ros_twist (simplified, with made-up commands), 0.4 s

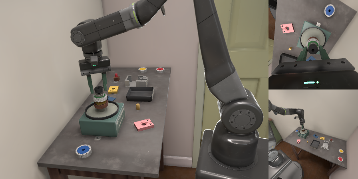R 566 19 1076, 0 0 -100, 77 63 0, 42. Base. Camera 118 685 1447, 36 -82 -44, -93 -37 -7

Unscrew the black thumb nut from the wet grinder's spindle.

twist: {linear: {x: 0.000, y: 0.001, z: 0.000}, angular: {x: 0.00, y: 0.00, z: -2.05}}
gripper: {position: 0.042}
cmd_vel: {linear: {x: 0.000, y: 0.000}, angular: {z: 0.000}}
